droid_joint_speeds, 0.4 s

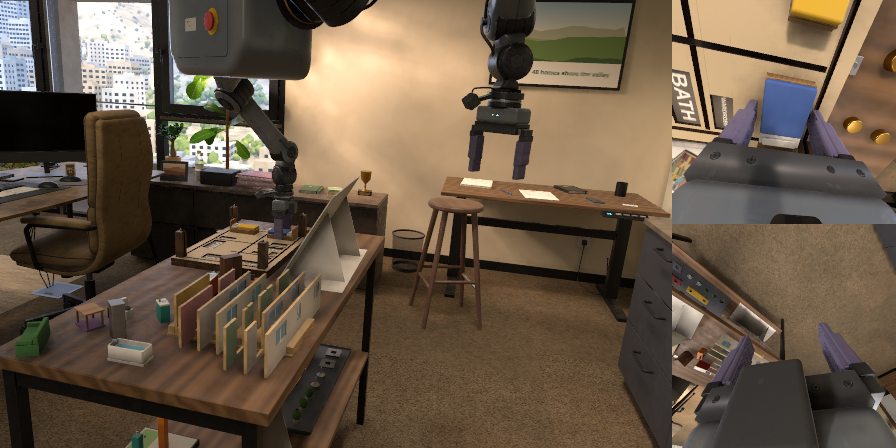R joints -34 127 9 125 -49 9 143, 367 -389 402, 0 0 -100, 0 -100 0, 94. L joints 43 42 -82 41 -48 -3 31, 438 484 41, 0 -1 -100, 80 59 0, 71. Torso joints 689. Base. Camera -552 -998 544, 62 74 -25, 78 -63 5

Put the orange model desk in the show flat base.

[0.00, 0.00, 0.00, 0.00, 0.00, 0.00, 0.00, 0.00, 0.01, 0.11, 0.04, 0.19, -0.05, -0.07, 0.06, 0.24, 0.000, 0.000, 0.000, 0.000]
